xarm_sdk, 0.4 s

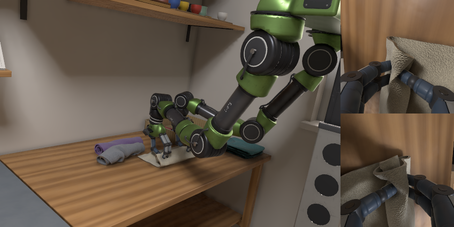R 535 -78 38, -51 -1 -86, -86 5 51, 7, tips 0 -8 140, 12 15 147, -12 16 147. L 535 88 38, -51 0 -86, 86 6 -51, 5, tips 0 9 141, 12 -14 146, -12 -12 145. Base. Camera -292 1039 533, 63 -74 -23, -73 -67 13
right.set_servo_cartesian([535.0, -78.1, 38.4, 149.3, -2.0, -92.4])
right.set_gripper_position(45)
right.move_thumb(0.0, -8.4, 140.2)
right.move_index(11.5, 14.8, 146.6)
right.move_middle(-11.5, 15.8, 146.9)
left.set_servo_cartesian([534.7, 87.5, 38.0, -149.1, -1.8, 92.7])
left.set_gripper_position(35)
left.move_thumb(0.0, 9.1, 141.4)
left.move_index(11.5, -14.0, 146.1)
left.move_middle(-11.5, -12.3, 145.4)
base.move(0.0, 0.0, 0.0)

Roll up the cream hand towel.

right.set_servo_cartesian([508.1, -77.8, 48.3, 161.1, -0.8, -92.7])
right.set_gripper_position(0)
right.move_thumb(0.0, 5.9, 133.2)
right.move_index(11.5, -3.6, 137.8)
right.move_middle(-11.5, -4.2, 138.1)
left.set_servo_cartesian([507.9, 87.6, 47.9, -160.9, -0.8, 93.3])
left.set_gripper_position(0)
left.move_thumb(0.0, -7.4, 133.1)
left.move_index(11.5, 5.0, 137.8)
left.move_middle(-11.5, 4.0, 138.0)
base.move(0.1, -0.1, 0.0)
